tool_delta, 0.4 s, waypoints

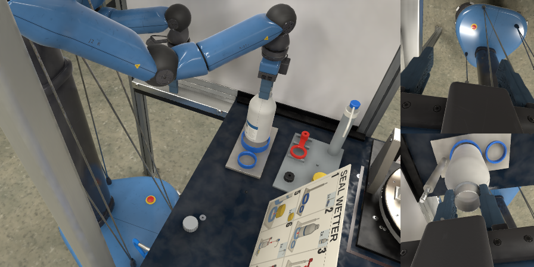R 203 670 780, 0 100 0, -35 -1 -94, 36. L -54 742 911, 0 100 0, -35 0 -94, 94. Base. Camera 915, 1 74 67, 100 -2 0

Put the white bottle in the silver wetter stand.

R499497522500500501490 L500500500 B500500500
